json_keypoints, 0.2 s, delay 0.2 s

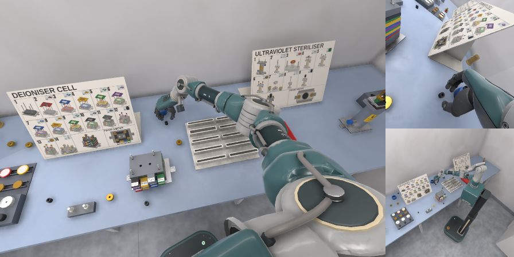R 647 -163 50, 0 0 -100, 51 86 0, 29, tips 15 25 125, 24 69 125, 7 69 126, -10 40 66, -21 39 60. Base. Head -27 55. Camera 119 -37 718, 51 -26 -82, -45 -89 0
{"arm": {"points": [647.3, -162.1, 169.9, 634.9, -184.0, 50.0, 659.9, -141.4, 49.8], "thumb": [14.6, 24.6, 124.7], "index": [23.9, 69.1, 125.3], "middle": [6.7, 68.9, 125.7], "ring": [-9.7, 39.9, 65.9], "little": [-21.1, 38.9, 59.5]}, "base": [0.0, 0.0, 0.000], "head": [-0.468, 0.961]}

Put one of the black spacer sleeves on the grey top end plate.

{"arm": {"points": [647.4, -162.0, 160.2, 635.1, -184.3, 40.3, 660.2, -141.5, 40.1], "thumb": [14.8, 24.5, 124.7], "index": [23.8, 69.6, 126.0], "ring": [-9.7, 39.8, 65.8], "little": [-20.9, 38.8, 59.6]}, "base": [-0.1, -0.2, 0.000]}
